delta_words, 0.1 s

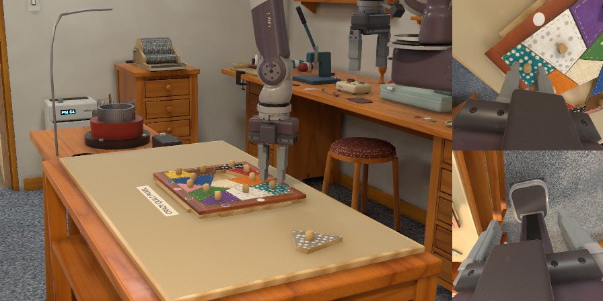R 351 178 1512, 0 100 0, 77 0 64, 94. L 99 380 1237, 0 100 0, -93 0 36, 28. Base. Camera 1281, 0 26 97, 100 0 0

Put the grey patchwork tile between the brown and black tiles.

R right 0 L right 5 up 25 near 25 B500500500
